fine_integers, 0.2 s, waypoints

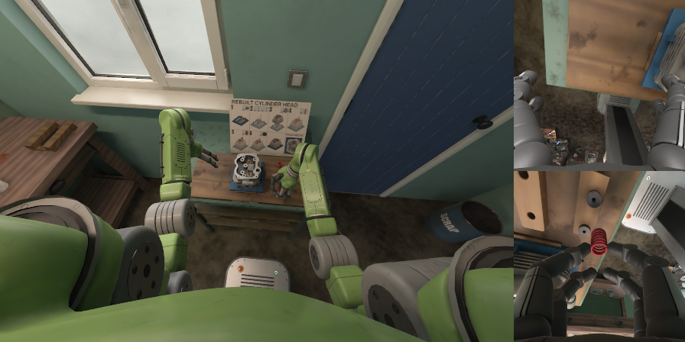R 445 -57 110, -9 30 -95, -95 -31 0, 18, tips 18 -17 146, 18 17 146, -18 12 144, -18 -11 145. L 508 308 181, 3 1 -100, 16 -99 -1, 126, tips 19 83 142, 18 -82 141, -18 -82 142, -18 82 142. Base. Head 5 58. Camera 101 6 816, 53 5 -85, 9 -100 0
44509,-5653,11047,-23701,17232,3715,1772,1836,-1680,14582,1842,1692,14599,-1842,1207,14446,-1842,-1148,14475,50805,30790,18146,-31206,-2445,-533,12610,1875,8252,14170,1842,-8239,14150,-1842,-8229,14176,-1842,8222,14175,0,0,0,889,10123

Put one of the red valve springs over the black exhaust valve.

46320,-1974,13635,-23678,17218,3750,298,1836,-1310,14464,1842,1152,14450,-1842,1183,14442,-1842,-1119,14466,50818,30813,18131,-31214,-2446,-524,12610,1833,8155,14226,1842,-8238,14190,-1842,-8283,14101,-1842,8255,14168,-14,4,4,904,10118
